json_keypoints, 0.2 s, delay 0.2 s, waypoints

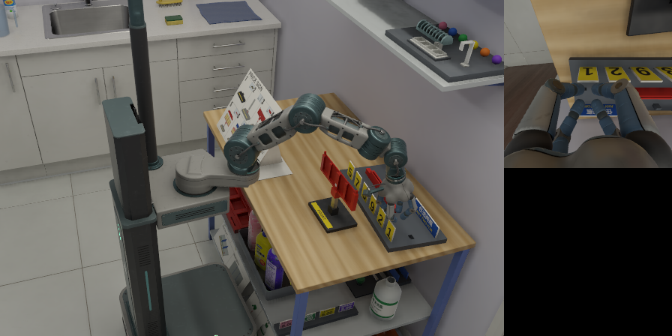R 630 -385 949, 23 -3 -97, 78 60 17, 24, tips 0 -22 158, 22 0 158, 0 22 157, -22 0 157. Base. Camera -338 -1370 2093, 32 73 -61, 93 -38 4
{"arm": {"points": [601.6, -380.9, 1065.7, 612.4, -398.4, 945.4, 646.8, -371.7, 952.7], "thumb": [0.0, -21.7, 157.7], "index": [21.8, 0.0, 158.0], "middle": [0.0, 21.5, 157.4], "ring": [-21.5, 0.0, 157.4]}, "base": [0.0, 0.0, 0.000]}

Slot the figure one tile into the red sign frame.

{"arm": {"points": [618.6, -382.8, 1052.3, 608.6, -397.8, 931.6, 644.3, -370.7, 933.6], "thumb": [0.0, -21.3, 156.9], "index": [22.2, 0.0, 157.5], "middle": [0.0, 22.0, 157.4], "ring": [-21.0, 0.0, 156.8]}}
